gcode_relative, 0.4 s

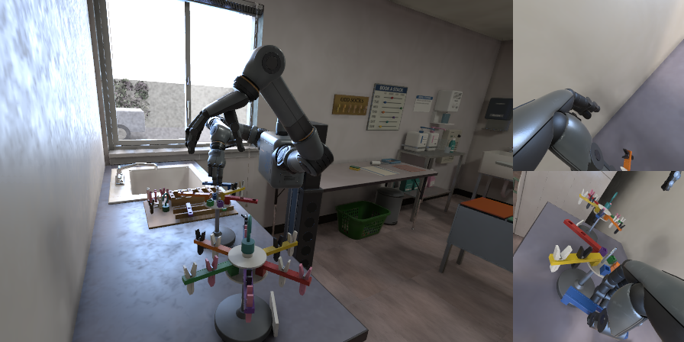R 389 201 183, 2 4 -100, 24 97 4, 12, tips 16 33 123, 25 61 125, 6 62 124, -14 43 56. L 440 605 415, 0 0 -100, -100 0 0, 96, tips 17 13 122, 29 -106 123, 6 -107 125, -18 -107 121. Base. Camera 503 1210 535, -25 -93 -28, -97 25 6

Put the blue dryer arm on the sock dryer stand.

T1 G91 G1 X12.2 Y26.2 Z18.4 A0.4 B-0.7 C-26.5 S0.0
